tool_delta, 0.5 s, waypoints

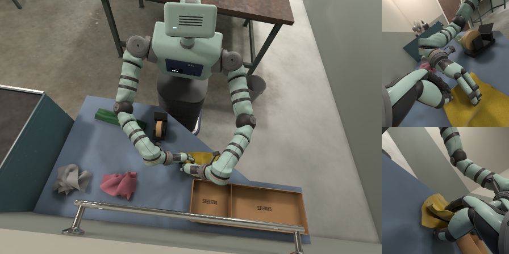R 76 853 216, 41 91 -8, 91 -40 11, 34, tips 13 18 104, 18 63 105, 4 65 105. L 79 802 177, -5 98 21, 100 6 -2, 0, tips 13 -35 103, 17 -47 104, 3 -47 104. Base. Camera 875, 10 90 43, 99 -11 0

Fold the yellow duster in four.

R500495500500500500482t500511499i500491499m500494499 L500500500t501494498i500504499m500501500
